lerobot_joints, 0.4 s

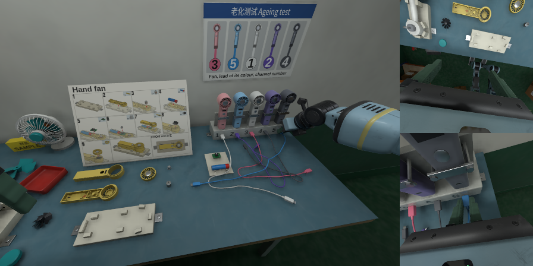R joints 119 52 -99 66 83 -44 17, 729 -443 39, 60 3 -80, 5 -100 0, 15. L joints 151 69 -87 129 118 -106 64, 355 301 236, 0 0 -100, 0 -100 0, 110. Torso joints 340. Base. Camera 220 -8 454, 79 -8 -61, -10 -99 0
{"right_j1.pos": 119.4, "right_j2.pos": 51.7, "right_j3.pos": -98.8, "right_j4.pos": 66.1, "right_j5.pos": 82.8, "right_j6.pos": -44.0, "right_j7.pos": 16.7, "right_grip.pos": 13, "left_j1.pos": 150.8, "left_j2.pos": 68.6, "left_j3.pos": -87.3, "left_j4.pos": 128.5, "left_j5.pos": 117.6, "left_j6.pos": -106.0, "left_j7.pos": 64.2, "left_grip.pos": 100, "t1.pos": 339.9, "forward.pos": 0.0, "left.pos": 0.0, "turn_left.pos": 0.0}

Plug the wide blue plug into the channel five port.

{"right_j1.pos": 119.1, "right_j2.pos": 51.4, "right_j3.pos": -98.4, "right_j4.pos": 65.7, "right_j5.pos": 82.3, "right_j6.pos": -43.7, "right_j7.pos": 16.9, "right_grip.pos": 0, "left_j1.pos": 150.8, "left_j2.pos": 68.7, "left_j3.pos": -87.3, "left_j4.pos": 128.5, "left_j5.pos": 117.6, "left_j6.pos": -106.0, "left_j7.pos": 64.2, "left_grip.pos": 100, "t1.pos": 339.9, "forward.pos": 0.2, "left.pos": 0.0, "turn_left.pos": 0.0}
